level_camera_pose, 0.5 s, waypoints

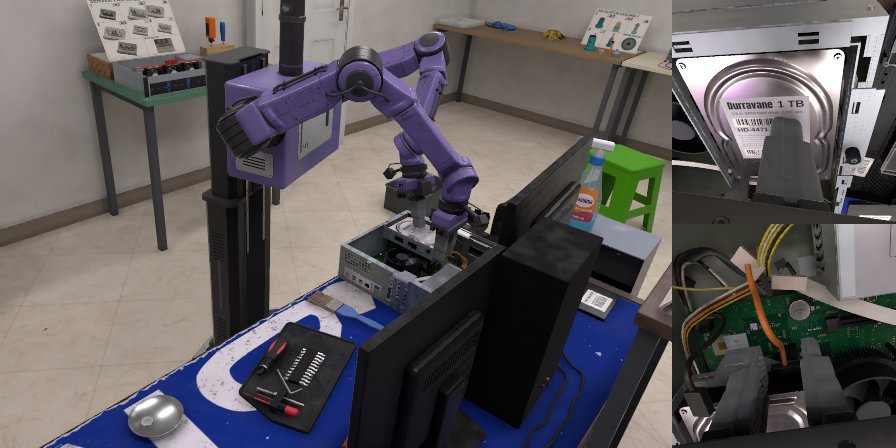R 316 700 1136, 0 100 0, -66 0 -75, 28. L 267 676 1240, 19 94 -29, 85 -1 53, 0. Base. Camera 1532, 3 49 87, 100 -7 0
R579675534500600500434500425028 L567669560519594471585499553000 B500500500

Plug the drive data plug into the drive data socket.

R585666537499600500433500426028 L567671560519594471585500553000
